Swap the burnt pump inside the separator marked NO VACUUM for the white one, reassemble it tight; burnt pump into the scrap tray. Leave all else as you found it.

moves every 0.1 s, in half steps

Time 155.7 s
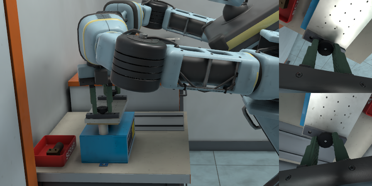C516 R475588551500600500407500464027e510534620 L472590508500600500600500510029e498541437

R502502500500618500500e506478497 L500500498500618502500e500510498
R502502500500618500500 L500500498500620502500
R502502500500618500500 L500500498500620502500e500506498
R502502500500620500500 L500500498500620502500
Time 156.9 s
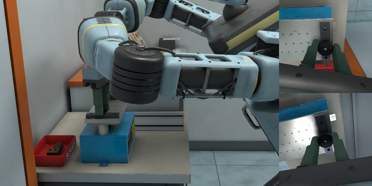C516 R475588550500600500509500600027e513524617 L472590508500600500465499406029e497547437

R500500500500500500500
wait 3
R502500500500468500510 L500500498500468500510
R502502500500434500500 L500500498500434498508
R500502498500410500500 L500500500502410498500
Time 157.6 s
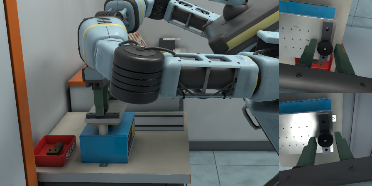C516 R475588550500600500485500599037e512525618 L472590508500600499488499401037e497547437

R500500498500394500500 L500500500502394500500e502490496
R500500500500388500500 L500500500500388500500
R500500500500386500500 L500500500500386500500
R498500500500386500500e496516502 L500502502500384498500e500488500
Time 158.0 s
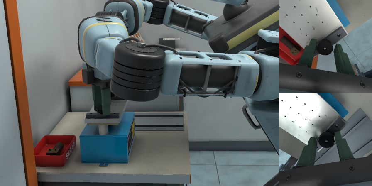C516 R475588550500600500417500557037e510531619 L472590508500600500564500423037e498545436

R498500500500384500500 L500500500500382498500
R500498500502382500500 L500498500500382498500
R500498500502382500500 L500498500500382498500e502484502
R500500500500380500500 L500500500498382498500
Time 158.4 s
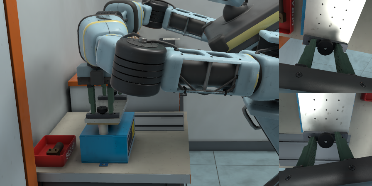C516 R475588550500600500404500472037e509534620 L472590508500600500600500502037e498542436

R500502500500380500500 L500500500498380500500
R500502500502382500500e496514500 L500502502500380500500e504488500
R498500500502382500500 L500500500500382500500
R498498500500380500500 L500498500500382498500
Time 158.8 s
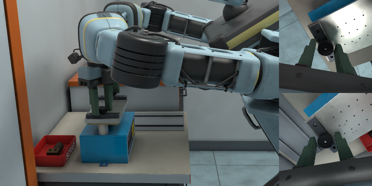C516 R475588550500600500462500407037e509538620 L472590508500600500561501579037e499539436

R500500500502382500500 L500500502502382498500e504488498
R500502500502396500500 L500500500500396500500
R500500500502418500463 L500500498500418500463
R500500500500474500500 L500500500500474500500
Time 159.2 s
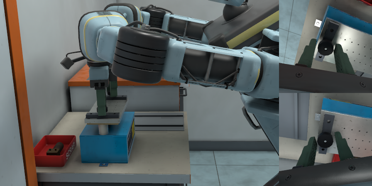C516 R475588551500600500537500407031e508541620 L472590508500600500489500599034e499537436

R500500498500536500500e502492500 L500500500500536500500
R500500498498582500500 L500500500500582500500e498504502
R500500498498608500500 L500500500500608500500
R500500498498618500500e504480498 L500500500500618500500
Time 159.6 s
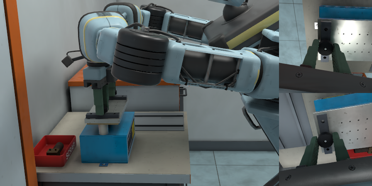C516 R475588551500600501487501401029e508539620 L472590508500600500538500592027e499539436

R500500498498618500500 L500500500500620502500
R500500498498620500500 L500500500500620502500e498510500
R500500498498620500500 L500500500502618502500
R500500498498620502500e506482499 L500500500502618502500e496508498
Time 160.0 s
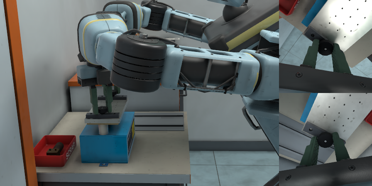C516 R475588551501600501414501448029e509536619 L472590508500600500596500528027e498542437

R500502498498618502500 L500500500502620502500
R500502498498618502500 L500500500502620502500
R500502496498620502500e506480499 L500500500502620502500e502508500
R500502498498618502500 L500500500502618502500
